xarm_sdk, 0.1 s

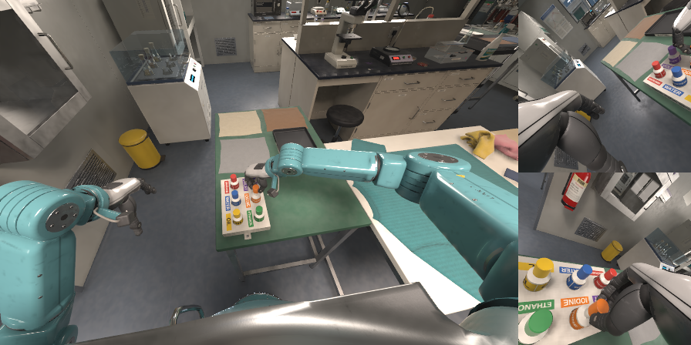R 483 -51 908, 0 0 -100, 69 72 0, 15, tips 16 31 125, 21 63 125, 4 59 125. L 379 254 1020, 0 0 -100, -100 0 0, 96, tips 15 12 123, 21 -106 124, 4 -106 125. Base. Head -8 50. Camera 123 -11 1426, 64 -9 -77, -14 -99 0
right.set_servo_cartesian([483.2, -50.6, 907.8, -180.0, -0.1, 136.3])
right.set_gripper_position(136)
right.move_thumb(15.6, 30.7, 124.5)
right.move_index(20.6, 63.0, 125.4)
right.move_middle(3.9, 59.3, 125.1)
left.set_servo_cartesian([378.7, 254.1, 1019.9, 179.9, 0.0, -90.0])
left.set_gripper_position(850)
left.move_thumb(15.1, 12.0, 123.1)
left.move_index(21.2, -105.7, 124.2)
left.move_middle(4.1, -106.2, 125.3)
base.move(0.0, 0.0, 0.0)
head.move(-8.0, 50.0)

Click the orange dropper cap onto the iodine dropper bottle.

right.set_servo_cartesian([483.2, -50.5, 902.8, -180.0, 0.0, 136.4])
right.set_gripper_position(4)
right.move_thumb(16.6, 39.7, 122.4)
right.move_index(20.3, 56.5, 123.5)
right.move_middle(4.1, 57.5, 124.3)
head.move(-8.1, 50.0)
